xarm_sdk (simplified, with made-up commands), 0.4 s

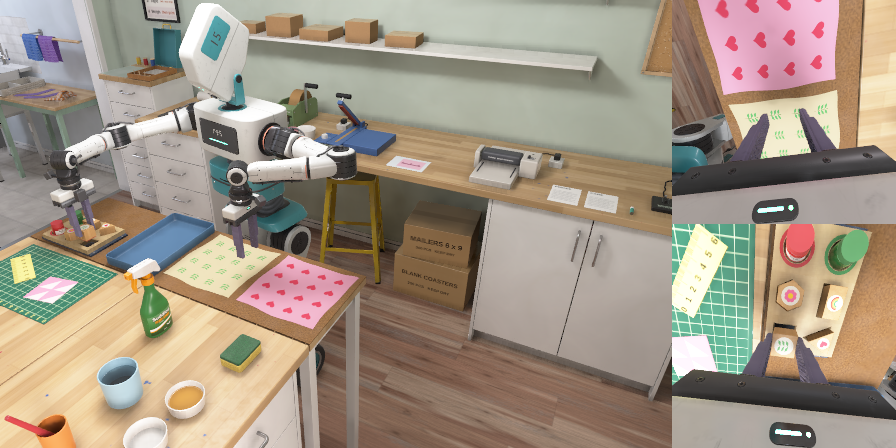R 590 -220 955, -1 0 -100, -98 -20 1, 41. L 338 335 975, 0 0 -100, 98 18 0, 57. Base. Camera 1173 1419 1837, -66 -56 -50, -64 76 -2
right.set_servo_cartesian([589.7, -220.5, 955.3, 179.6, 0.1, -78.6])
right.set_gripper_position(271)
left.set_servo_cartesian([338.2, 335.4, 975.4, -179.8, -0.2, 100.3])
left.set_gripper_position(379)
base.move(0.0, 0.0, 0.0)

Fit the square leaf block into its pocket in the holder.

right.set_servo_cartesian([589.7, -220.1, 945.8, 179.8, 0.0, -78.9])
right.set_gripper_position(204)
left.set_servo_cartesian([338.1, 335.5, 975.4, -179.8, -0.2, 100.3])
